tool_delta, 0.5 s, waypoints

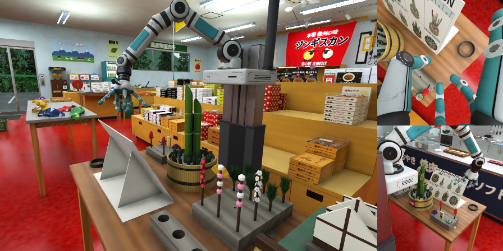R -339 154 1074, 4 94 -35, -39 34 86, 51, tips 0 -40 147, 112 -36 129, 17 23 147, -18 25 147, -113 -36 129. Base. Camera 1190, 0 22 98, 100 -2 0

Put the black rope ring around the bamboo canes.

R526539556508509525475t500515498i500500500m493491497r507489497l501500501 B500500500
